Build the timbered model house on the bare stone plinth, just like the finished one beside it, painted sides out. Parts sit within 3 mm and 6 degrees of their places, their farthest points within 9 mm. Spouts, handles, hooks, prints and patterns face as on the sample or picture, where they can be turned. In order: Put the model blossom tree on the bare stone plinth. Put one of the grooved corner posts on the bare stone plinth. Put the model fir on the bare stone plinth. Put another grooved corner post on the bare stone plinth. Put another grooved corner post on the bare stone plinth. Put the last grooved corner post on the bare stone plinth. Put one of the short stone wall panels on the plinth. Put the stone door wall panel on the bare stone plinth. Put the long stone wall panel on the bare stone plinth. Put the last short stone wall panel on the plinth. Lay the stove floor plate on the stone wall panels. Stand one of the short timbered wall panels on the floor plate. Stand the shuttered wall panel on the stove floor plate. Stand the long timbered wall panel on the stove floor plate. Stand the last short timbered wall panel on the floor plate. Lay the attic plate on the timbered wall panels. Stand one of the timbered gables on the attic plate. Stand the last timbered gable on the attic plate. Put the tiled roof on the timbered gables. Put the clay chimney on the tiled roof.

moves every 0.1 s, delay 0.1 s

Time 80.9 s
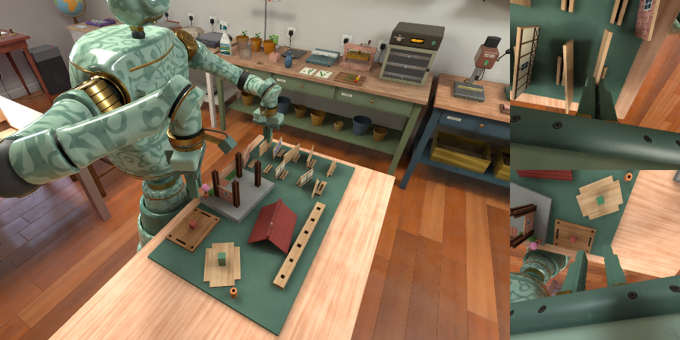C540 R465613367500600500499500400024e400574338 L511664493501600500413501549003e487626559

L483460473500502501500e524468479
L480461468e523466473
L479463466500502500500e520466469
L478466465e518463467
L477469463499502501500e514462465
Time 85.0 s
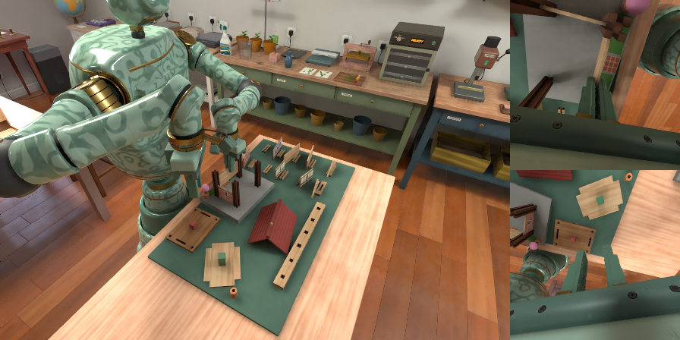C540 R465613367500600500499500400024e400574338 L476657438501600500418501558003e492617507

L500512500
L500508500
L500506501
L500503501
L499501500500500500521
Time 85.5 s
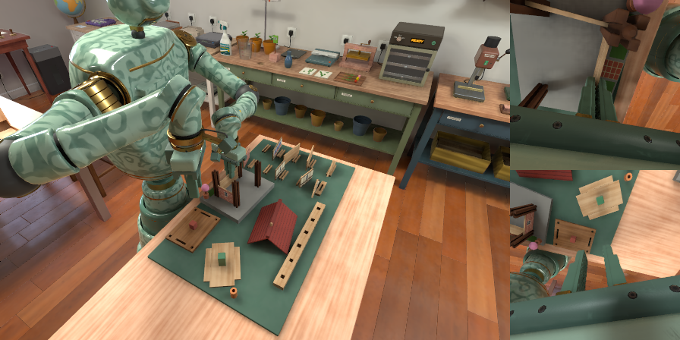C540 R465613367500600500499500400024e400574338 L477665438501600500418501558003e490623508

L499500500
hold
hold
L500498500
L500489500
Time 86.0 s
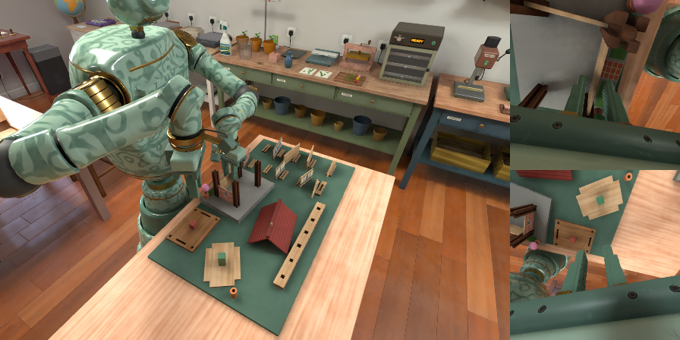C540 R465613367500600500499500400024e400574338 L476665438501600500418501558024e490623508

L500478500
L500465500
L502456501500497500500e515464497
L510459505500487500500e514464502
L518468509501476501500e514467509
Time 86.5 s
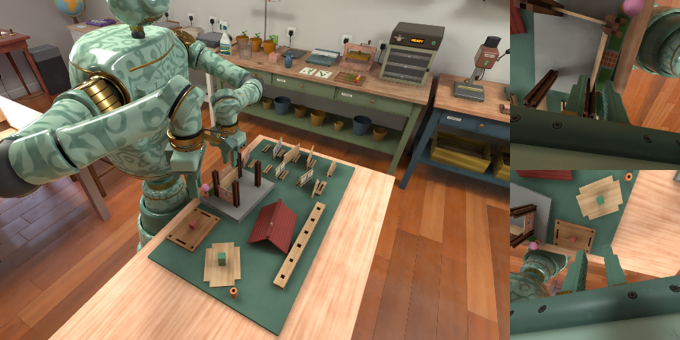C540 R465613367500600500499500400024e400574338 L477648438501600500416501554024e495611507

L523481511500470501500e512476514
L526494512500467500500e509486517
L526500512500466500500e507490517
L525501512500467500500e505493516
L525501513500467500500
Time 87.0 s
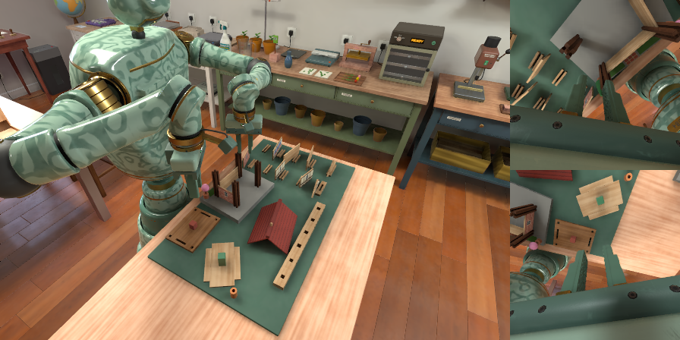C540 R465613367500600500499500400024e400574338 L491642445500600501400500497024e501599514

L526502513500466500500
L526502512500467500500
L526501512500467500500
L525501512500466500500
L525501512500467500500e502495511
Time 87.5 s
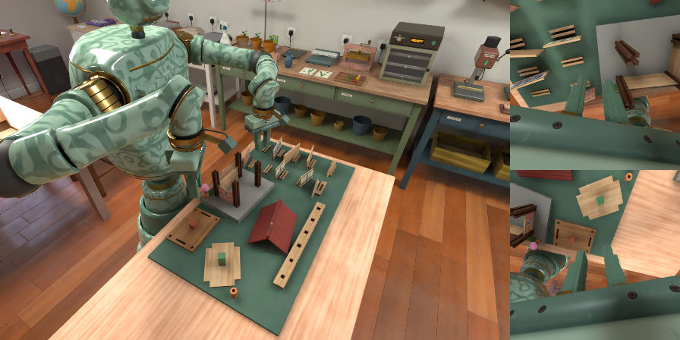C540 R465613367500600500499500400024e400574338 L505643451500600500422500437024e503594523

L525501512500467500500e502496510
L526501512500466500500e501496511
L526501512500466500500
L525501513500467500500
R499500500 L525502512500467499500
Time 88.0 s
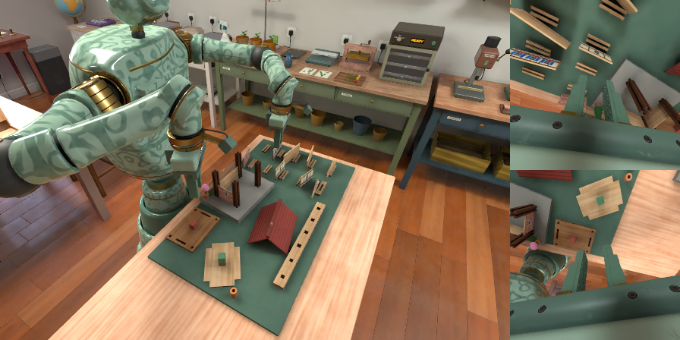C540 R465613367500600500499500400024e400574338 L519643458499600500476500403024e504591528

L526504512500467499500
L526506512500467500500
L525508512500466500500
L525512512500466499500
L526514512500467499500
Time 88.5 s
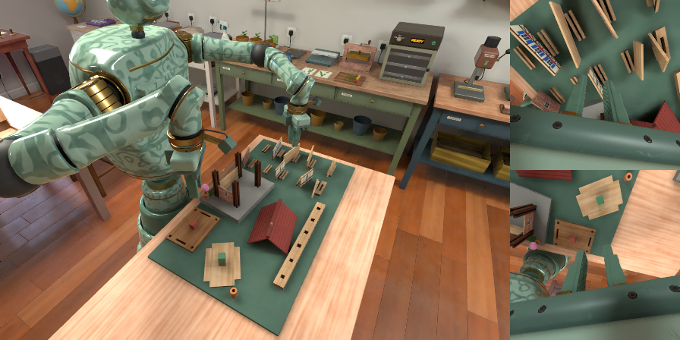C540 R465613367500600500499500400024e400574338 L534647465499600499540500408024e504589531

L525515512500467500500
L525515512500467499500
L524516512501468499500
L522517511500471499500
L516518508500479499500
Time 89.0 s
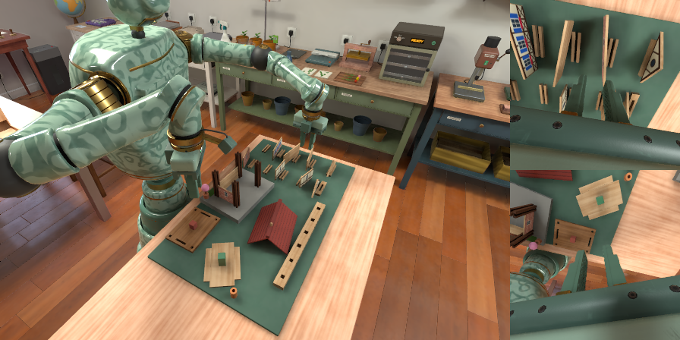C540 R465613367500600500499500400024e400574338 L547655471500600500583500444024e504592529

L510516505500487499500
L504509502500494499500
hold
hold
hold
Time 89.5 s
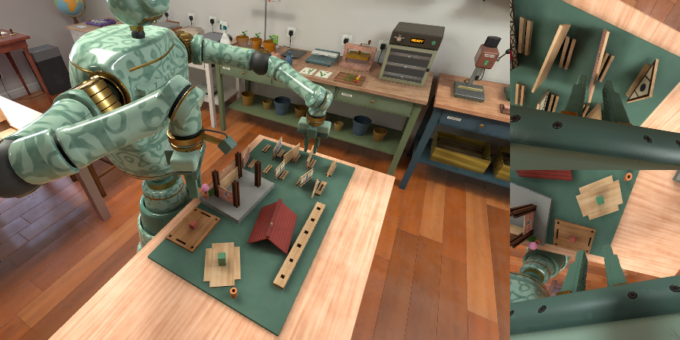C540 R465613367500600500499500400024e400574338 L552661473501600499594499465024e503595526

hold
hold
L500499500
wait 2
L499507500
L499515500
L500517500
L500514500
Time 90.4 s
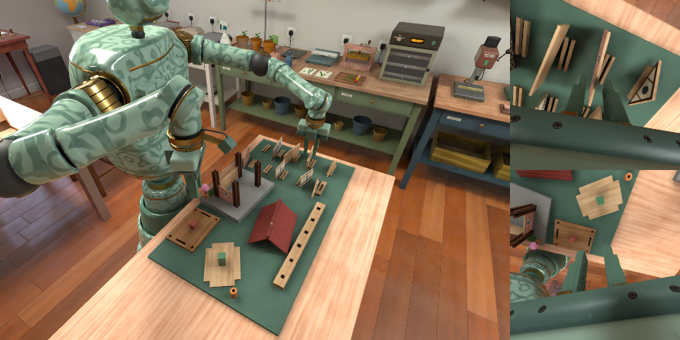C540 R465613367500600500499500400024e400574338 L552665473501600499594499465024e503597526

L499509500
L499502500500500500476
hold
L500499500
hold
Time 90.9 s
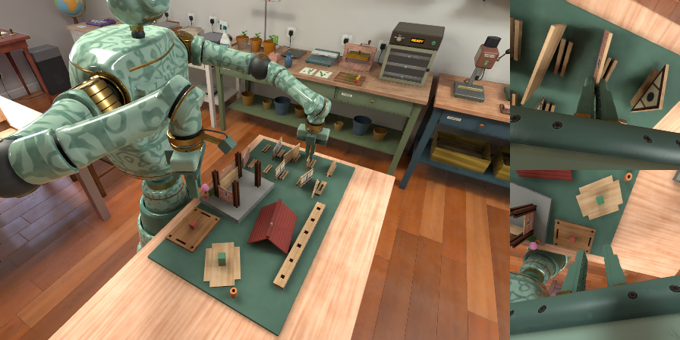C540 R465613367500600500499500400024e400574338 L552669473500600500594499465005e502599525

L500498500
L500492500
L499484500500501500500
L495478497500507500500
L491476494500514500500
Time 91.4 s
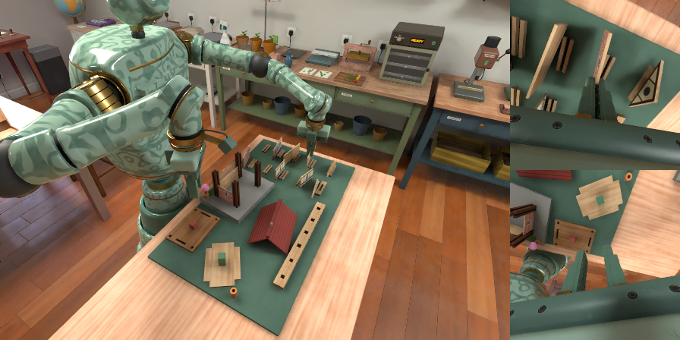C540 R465613367500600500499500400024e400574338 L552664473501600500593499463003e503597525

L486479489500523500500
L482483486500529501500
L480486485500532501500
L480487485500532501500
L481488485500532500500
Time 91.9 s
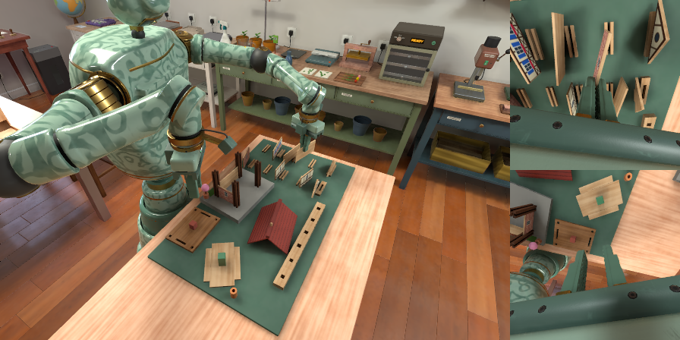C540 R465613367500600500499500400024e400574338 L543654466500600499564499423003e504593527

L481488484500532500500
L480488485500532501500
L480487485500532501500
L480487485500532500500
L480488485500532500500
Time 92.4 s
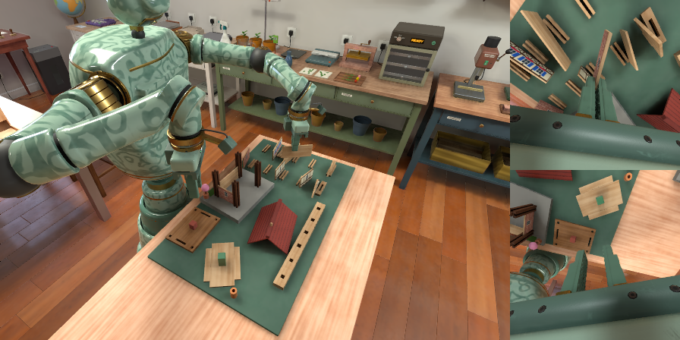C540 R465613367500600500499500400024e400574338 L532648457500600500507500400003e503592524

L481488485500532500500
L481488485500532501500
L481487484500532501500
L480488484500532500500
L480488485500532500500
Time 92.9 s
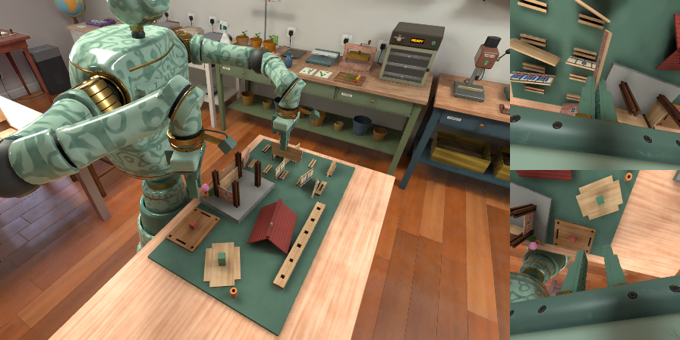C540 R465613367500600500499500400024e400574338 L522641448499600500447500415003e503591519

L480488485500532500500
L481487485500532500500
L481487485500531500500
L480488485500532500500
L481488485499532500500e495504485
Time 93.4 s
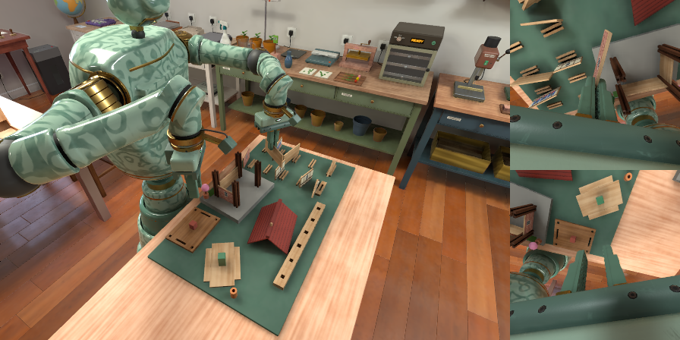C540 R465613367500600500499500400024e400574338 L511635440500600501408500461003e501590512

L481488485499532500500
L480489485500532500500
L480490485500532500500
L481493485500531500500
L481500485500530500500e491510483
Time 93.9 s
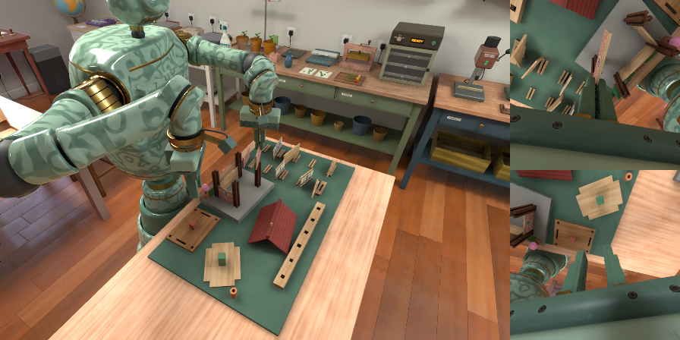C540 R465613367500600500499500400024e400574338 L500629431500600500402500522003e498590503

L483505487500528500500e491515484
L488511491500520500500
L493513495499511500500
L497509498499505500500
hold
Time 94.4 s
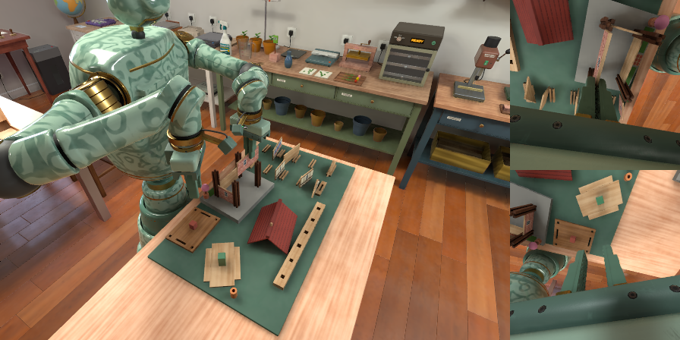C540 R465613367500600500499500400024e400574338 L494633426500600500418500557003e494597496

hold
hold
L499501500
L499503501
L499504501500501500500
L499504501
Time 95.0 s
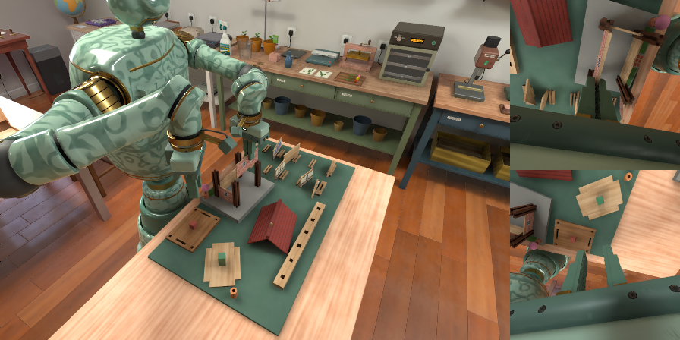C540 R465613367500600500499500400024e400574338 L493635426500600500418500558003e494599496

L499505500
L499505500
L499504501501500500500
L499504501
L499505500
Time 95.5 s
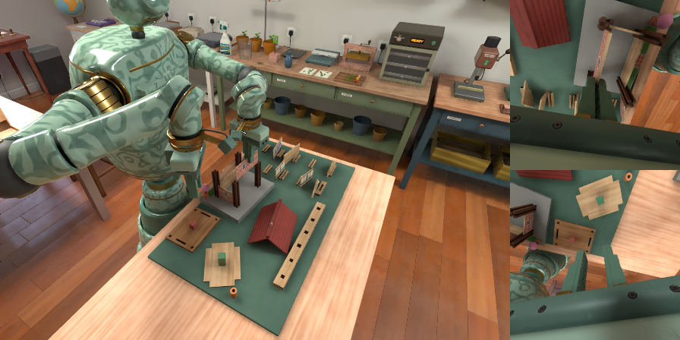C540 R465613367500600500499500400024e400574338 L493637426500600501419500558003e493600496

L500505500
L500503500
hold
L499500501
hold
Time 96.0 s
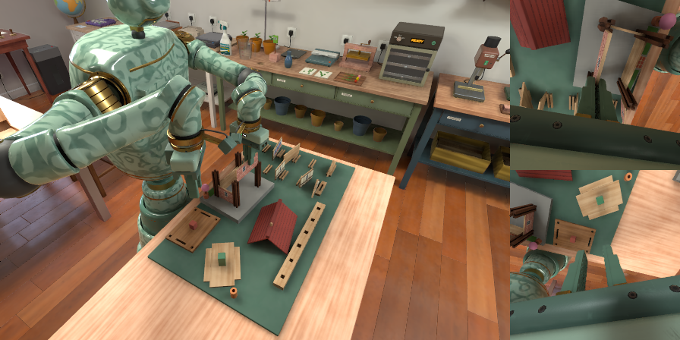C540 R465613367500600500499500400024e400574338 L493639426500600501419500558003e493602496

hold
hold
L500508500
L500516500
L500521500
L499525501
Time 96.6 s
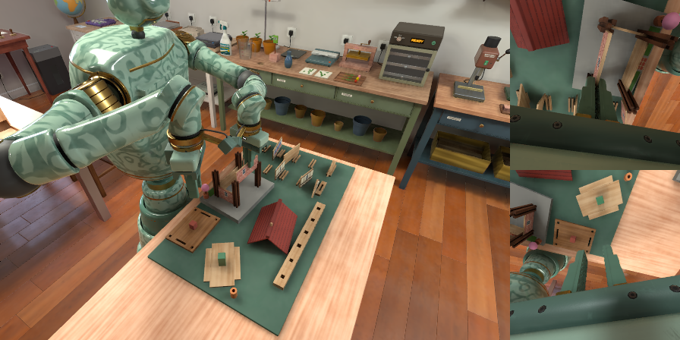C540 R465613367500600500499500400024e400574338 L493643426500600501419500558003e492605496

L499526501e492523502
L500526500
L500526500
L499523500
L499518501
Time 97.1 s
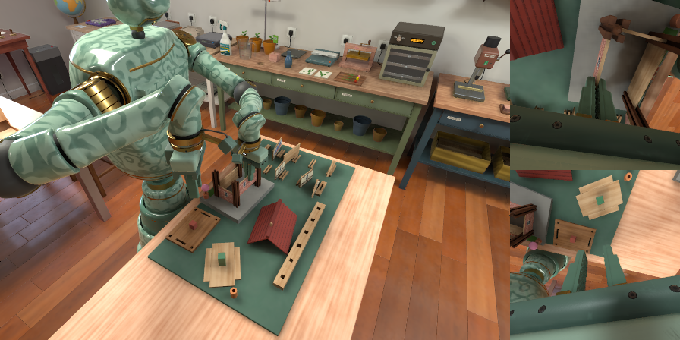C540 R465613367500600500499500400024e400574338 L493656426500600501419499558003e488615497

L499512501
L500508501
L500507500
L499504500
L499501501500500500521
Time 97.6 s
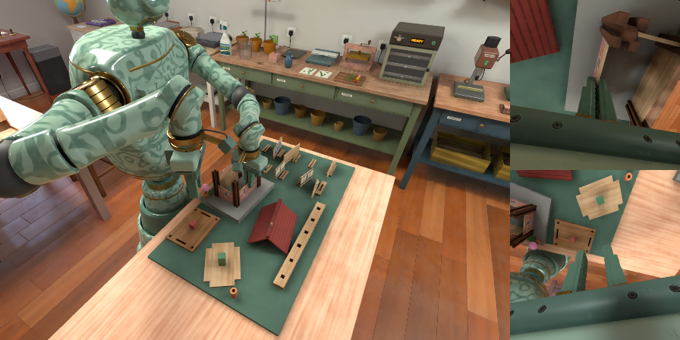C540 R465613367500600500499500400024e400574338 L493664426500600501419500558003e486620497

hold
hold
L500499500
L500497500
L500489500
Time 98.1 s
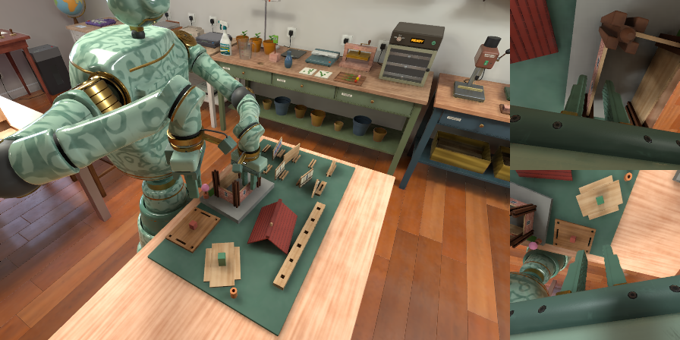C540 R465613367500600500499500400024e400574338 L493665426500600501419500558024e486620497

L500479501
L500467503500499500500
L500458507500498500500
L499456517500496500500
L498461529500493500500
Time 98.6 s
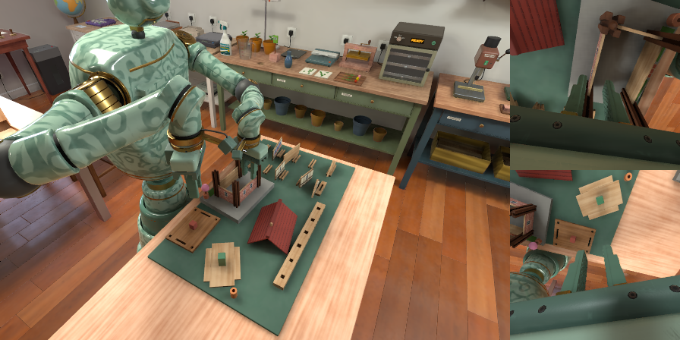C540 R465613367500600500499500400024e400574338 L493651427500600500418500557024e491611498

L498477541500491500500e520483537
L498494550501489500500e516495546
L497508553501488501500e512503550
L497516552501488501500e506510550
L497522550501488501500
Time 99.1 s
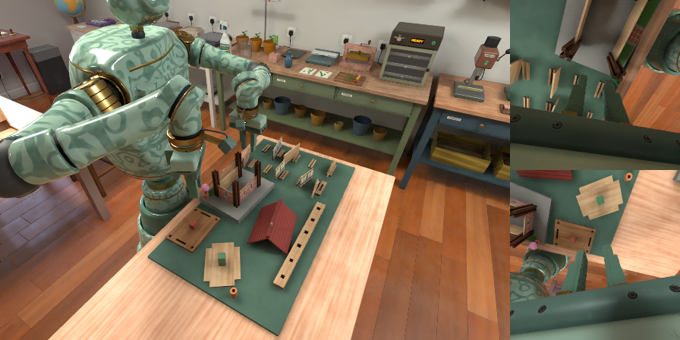C540 R465613367500600500499500400024e400574338 L492642450501600500409501542024e501604520

L496526547501489501500
L497530543501490500500
L498530537501491500500
L498526526501494500500e488521527
L498519514
